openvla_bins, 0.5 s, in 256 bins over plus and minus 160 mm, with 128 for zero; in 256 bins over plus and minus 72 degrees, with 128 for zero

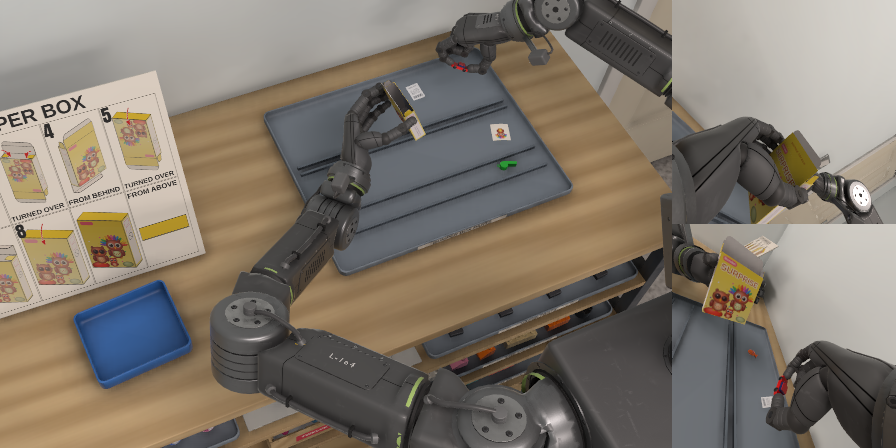R 197 -252 1404, -22 52 82, -95 -31 -5, 12, tips 15 21 91, 15 55 92, 5 37 57, -8 34 51, -18 34 46. L 91 -176 1292, 84 -53 -6, 46 78 -42, 55, tips 13 -6 105, 18 -74 105, 3 -74 105, -11 -73 102, -23 -71 92. Base. Camera 1182, 3 -53 -85

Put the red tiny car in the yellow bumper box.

102 136 46 89 131 167 0 128 128 128 128 128 128 128 128 128 128 128 128 128 128 128 128 128 128 128 128 128 128 128 128 128 128 128 128 128 128 128 128 128 128 128 128 128 128 128 128
